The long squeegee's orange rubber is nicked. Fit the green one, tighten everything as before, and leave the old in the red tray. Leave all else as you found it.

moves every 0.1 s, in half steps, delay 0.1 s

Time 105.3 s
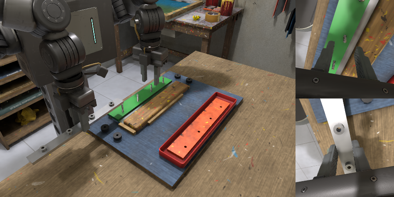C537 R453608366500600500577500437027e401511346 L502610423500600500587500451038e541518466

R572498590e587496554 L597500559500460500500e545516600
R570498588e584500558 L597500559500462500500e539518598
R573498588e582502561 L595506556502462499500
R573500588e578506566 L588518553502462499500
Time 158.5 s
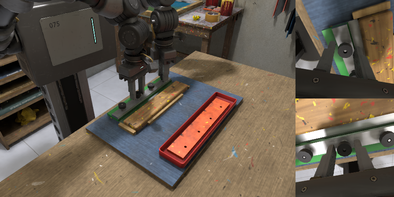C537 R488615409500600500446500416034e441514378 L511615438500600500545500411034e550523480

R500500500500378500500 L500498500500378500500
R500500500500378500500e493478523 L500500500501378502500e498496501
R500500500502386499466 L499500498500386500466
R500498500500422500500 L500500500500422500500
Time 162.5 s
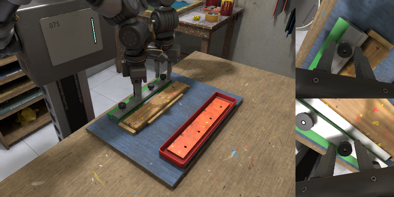C537 R488615409500600500530500405034e441510383 L512615438500600500598500478034e549522480

R500500500500464500500 L499500498500462500500
R500498500502488499500
hold
R500498500500500500500
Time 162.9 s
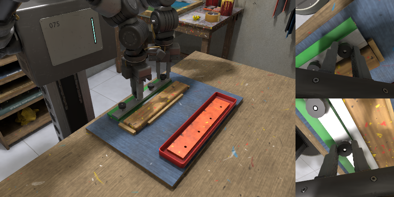C537 R488615409500600500554500416025e440509384 L512615438500600500600500504024e549521480

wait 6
R500496500
hold
hold
R500496500500548500500 L500500500500548500500
R500496500500598500500e501510483 L500500500500596500500e501502502
R500496500500620500500 L500500500500618500500
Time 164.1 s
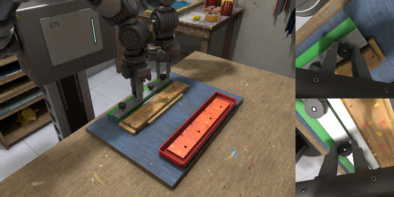C537 R488615409500600500543500410025e440509383 L512615438500600500600500492024e549522480

R500496500500622500500 L498500501500622500500e504502502
R500496500500620500500 L498500501500622500500
R500496500500620500500 L498500501500620500500e503504501
R500496500500622500500 L498500501500620500500
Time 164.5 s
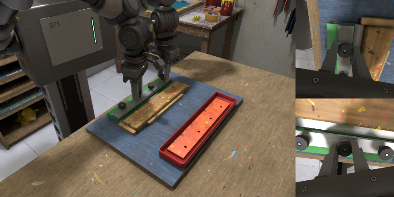C537 R488615409500600500459500409025e441513379 L512615438500600500558500419024e550522480

R500496500500622500500e504516483 L498500501500622500500e499504498
R499496498500620500500 L498500501500622500500
R499496498500622500500 L498500501500622500500e499502498
R499496498500622500500 L498500501502620499500
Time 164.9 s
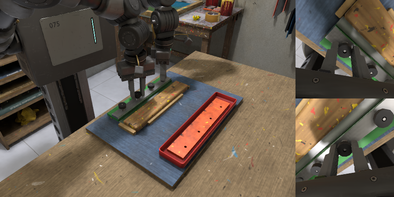C537 R488615409500600500404500473025e442518375 L512615438500600500475500403024e550523481

R499496498500620500500 L498500501502620499500
R500496500500620500500e505516490 L498500501500620500500e500502500
R500496500500622500500 L498500501500622500500
R500496500500620500500 L498500501500620500500
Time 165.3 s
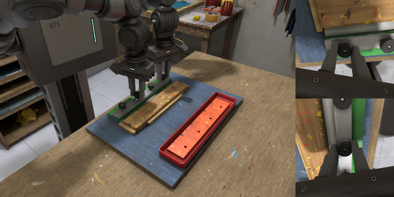C537 R488615409500600500418500557025e443523371 L512615438500600500409500457024e550524480

R499496498500616500510 L498500501500616500510
R499496498500578500500 L500500500500578500500e499500498
R500496500500530500500
R500496500500464500500e495484508 L498500501499464498500
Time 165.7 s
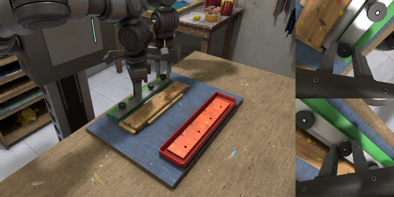C537 R488615409500600500479500598025e444527369 L512615438500600500405500531035e551525480

R498500501500410500500 L498500501500410500500
R498500501500384500500 L500498500500384500500
R498500501500378500500 L502498499500378500500e497494499
R500500500500376500500 L500500500500376500500
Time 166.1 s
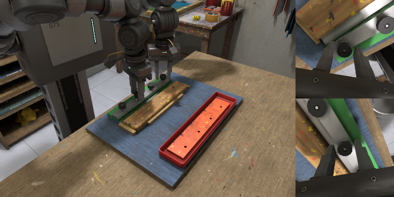C537 R488615409500600500436500577035e443524370 L511615438500600500401500483034e551525480

R500500500500376500500e493472519 L500500500500378500500
R500500500500378500500 L500500500500378500500
R498500501500380500500 L500500500500380500500e494492499
R498500501500378500500 L499500498500378500500
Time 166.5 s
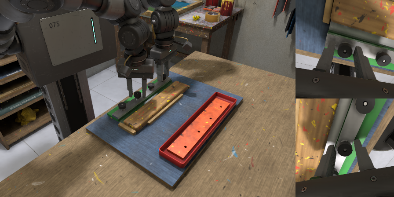C537 R488615409500600500400500499035e442519374 L512615438500600500451500413034e550524480

R499498498500380500500 L497498499500380500500
R500500500500380500500e494476520 L500498500500378500500e497494499
R500500500500378500500 L501500502500378500500
R500500500500378500500 L500500500500378500500
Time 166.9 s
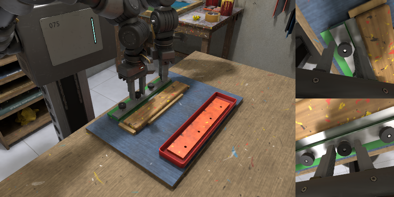C537 R488615408500600500437500422035e442515378 L511615438500600500535500406034e550523480

R500498500502378499500e492478521 L498500501501378502500e497496502
R500498500502380499500 L500500500501380502500
R498498501500388500465 L500498500500386500465
R500500500500422500500 L500498500500422500500
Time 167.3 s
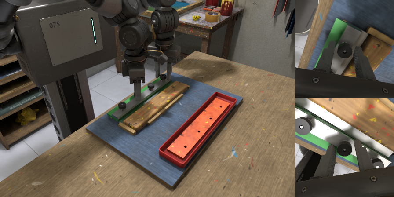C537 R488615409500600500520500402035e440510382 L512615438500600500595500468034e549522480

R500500500500468500500 L500500500500470500500
R500500500500536500500 L500502500500536500500e496496498
R500500500500590500500 L500502500500590500500
R500500500500616500500e503516479 L500502500500616500500
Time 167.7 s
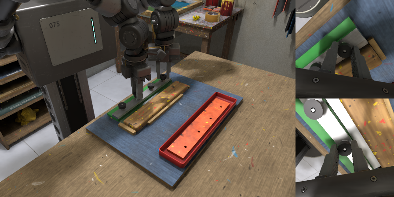C537 R488615409500600500542500409023e440509384 L512615438500600500600500491024e549521481

R500500500500622500500 L500502500500622500500
R500500500500622500500 L500502500500622500500
R500500500500620500500 L500502500500622500500e502502499
R500500500500622500500 L498502501500624500500
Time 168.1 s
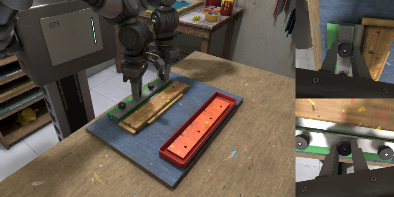C537 R488615409500600500459500409023e441513379 L512615438500600500559500419024e550523480

R500500500500622500500e504518483 L498502501500624500500
R500500500500622500500 L498502501500622500500
R500500500500622500500 L498502501500622500500e502504499
R499500498500622500500 L498502501500622500500
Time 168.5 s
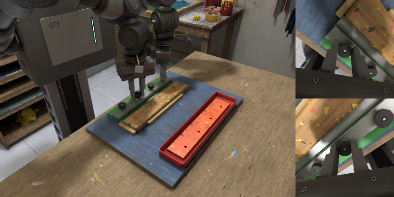C537 R488615409500600500404500473023e442518375 L512615438500600500476500403024e550523480

R499500498500620500500 L498502501500622500500
R499500498500622500500e505520490 L498502501500622500500e502504499
R499500498500622500500 L498502501500622500500
R499500498500620500500 L498502501500622500500
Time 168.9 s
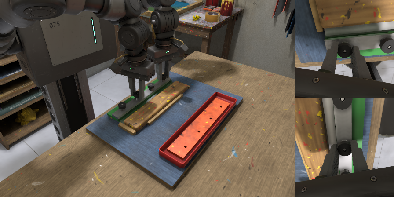C537 R488615409500600500418500557023e443523371 L512615438500600500410500457024e550524480

R499500498500614500511 L498502501500616500510e503504501
R499500498500578500500 L500502500500578500500
R500500500500532500500 L500502500500532500500
R501500502500464500500 L500502500500464500500
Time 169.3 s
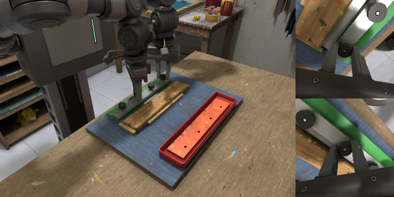C537 R488615408500600500479500598031e444527369 L512615438500600500405500531025e551525480

R499500503500410500500e496478512 L500500500500410500500
R498498501500384500500 L498498501500384500500
R497498499500378500500 L498498501500380500500e496492500
R500500500500378500500 L500500500500380500500
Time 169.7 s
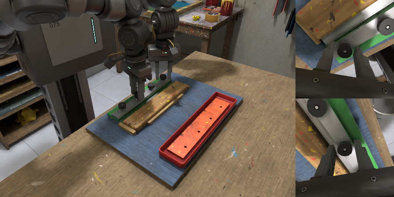C537 R488615409500600500435500576034e444524370 L512615438500600500402500482034e551525480

R500500500500380500500e495476518 L502500499500380500500
R500500500500378500500 L500500500500378500500
R500500500500378500500 L498498501500378500500e494492499
R500500500500378500500 L498498501500378500500
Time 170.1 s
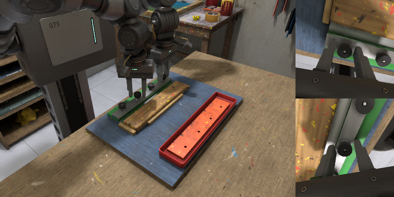C537 R488615408500600500400500499034e442519374 L512615438500600500450500413034e550524480

R500498500500380500500e495474522 L500500500500378500500
R498500501500380500500 L500500500500378500500
R500500500500378500500 L500500500500378500500e494492499
R500500500500378500500 L500500500500380500500
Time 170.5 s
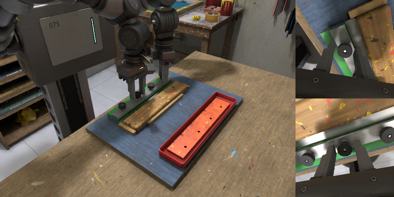C537 R488615409500600500437500422034e442515378 L512615438500600500536500407034e550523480

R500498500500380500500 L500500500500380500500
R498498501500380500500e493478523 L500500500501378502500e498496501
R500500500502384499466 L500500500501384502466
R500500500502420499500 L500498500500422500500
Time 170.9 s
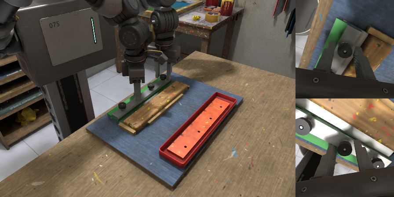C537 R488615409500600500519500402034e441510382 L512615438500600500595500467034e549522480

R500500500500462500500 L497500499500462500500
R500500500500488500500
L500500500500498500500
hold
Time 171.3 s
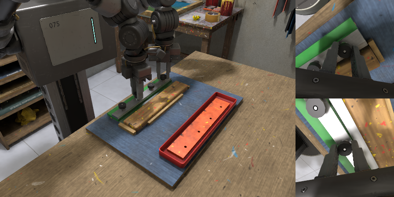C537 R488615409500600500554500416024e440509384 L512615438500600500600500505023e549522480

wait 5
R500502500
hold
hold
R500502500500548500500e501504494 L499500498500548500500
R500502500500598500500 L499500498500598500500
R500502500500620500500 L499500498500620500500e502502499
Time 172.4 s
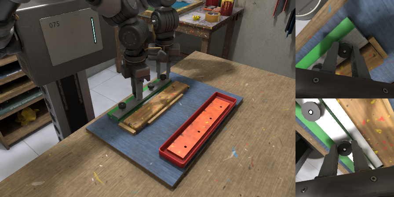C537 R488615409500600500534500406024e440509383 L512615438500600500598500482023e549522480

R500502500500622500500 L499500498500620500500
R500502500500622500500 L497500499500622500500
R500502500500622500500e505520482 L498500501500622500500e500502500
R500502500500622500500 L498500501500622500500
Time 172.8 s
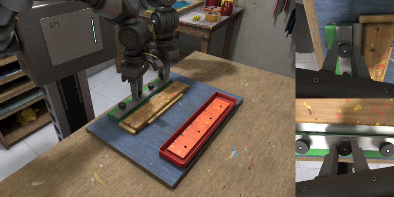C537 R488615409500600500450500413024e441514378 L512615438500600500549500413023e550523480

R500502500500624500500 L498500501500622500500
R500502500500622500500 L498500501500622500500e502502499
R499502498500622500500 L498500501500622500500
R499502498500622500500e506522487 L498500501500622500500
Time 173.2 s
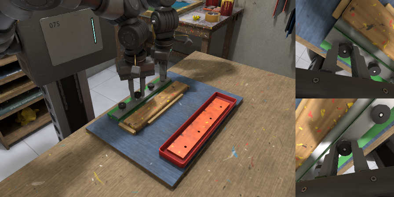C537 R488615409500600500401500483024e442518374 L512615438500600500464500407023e550523480

R499502498500622500500 L498500501500620500500
R499502498500622500500 L498500501500622500500e500502500
R499502498501622502500 L498500501500622500500
R499502498500622500500 L498500501500622500500
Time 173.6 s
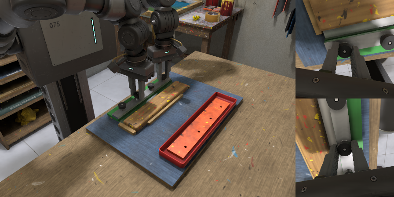C537 R488615409500600500424500565024e443523371 L512615438500600500406500467023e550524480

R499502498500616500510e505520490 L498500501500616500511e500502500
R499502498500580500500 L498500501500580500500
R499502498500530500500 L498500501500530500500
R500500500500464500500 L500500500500462500500
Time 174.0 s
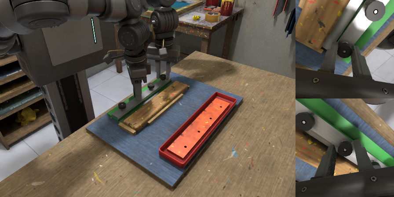C537 R488616408500600500481500598034e444527369 L511615438500600500406500534032e551525480

R501498502500410500500 L502500499500410500500
R498500501500384500500e494476513 L500500500500384500500e498494501
R498500501501378502500 L498500501500378500500
R500498500500378500500 L500498500500378500500
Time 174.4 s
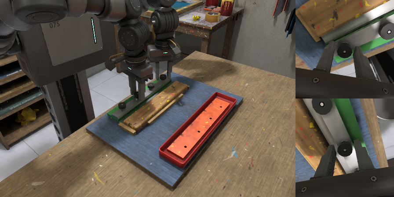C537 R488616409500600500427500569034e444525371 L512616438500600500404500472034e551525480

R500500500500378500500 L500500500500378500500e498494501
R500500500500378500500 L500500500500378500500
R500500500500378500500e493474519 L500500500500378500500
R500498500500378500500 L500500500500378500500
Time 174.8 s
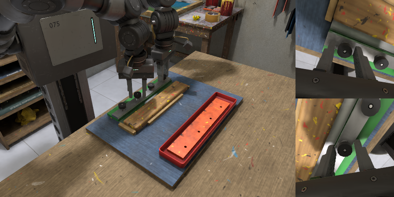C537 R488616409500600500401500488034e443520373 L512615438500600500461500408034e550524480

R500500500500380500500 L500500500500378500500e497494499
R500500500500378500500 L498500501500378500500
R499500498500380500500e494476520 L500500500500380500500
R498500501500380500500 L500498500500380500500
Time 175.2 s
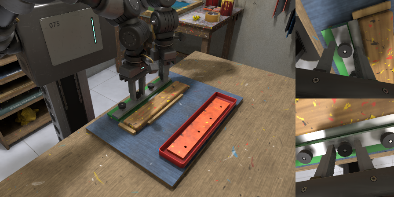C537 R488616409500600500446500416034e442515377 L511616438500600500546500411034e550523480

R498498501500378500500 L500498500500378500500e497492502
R500498500502378499500 L500500500500378500500
R500500500502386499466e495480522 L500500500500386500466
R499500498500422500500 L499500498500422500500
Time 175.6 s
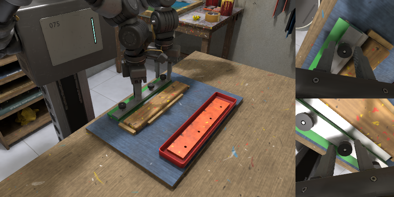C537 R488615409500600500530500405034e441511382 L512615438500600500598500478034e549522480

R500500500500470500500 L498500501500470500500
R500500500500536500500 L498500501500536500500
R500500500500590500500 L498500501501590502500e502500503
R500500500500618500500 L498500501501618502500
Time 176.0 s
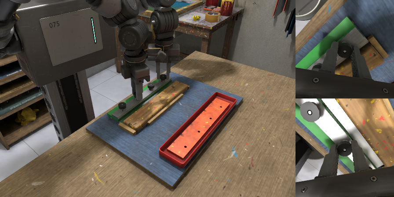C537 R488616409500600500534500406024e440509384 L512615438500600500598500482024e549522480

R500500500500622500500 L500500500500622500500
R500500500500620500500e503520479 L500500500500620500500e503504501
R502500499500620500500 L500500500500620500500
R502500499500622500500 L500500500500622500500
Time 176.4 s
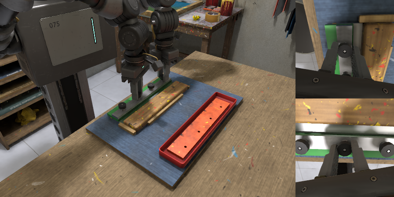C537 R488616409500600500450500414024e441514379 L512615438500600500549500413024e550523480

R502500499500622500500e504520481 L500500500500622500500e500502500
R500500500500622500500 L500500500500620500500
R499500498500620500500 L500500500500620500500
R499500498500620500500 L500500500500622500500e503504501
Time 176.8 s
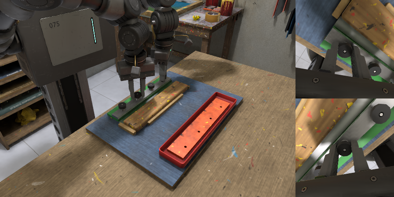C537 R488616409500600500401500484024e442518375 L512615438500600500465500406024e550523480

R499500498500620500500 L498500501500620500500
R499500498500622500500e504518488 L498500501500622500500
R499500498500622500500 L500500500500622500500
R499500498500622500500 L500500500500622500500e500500500
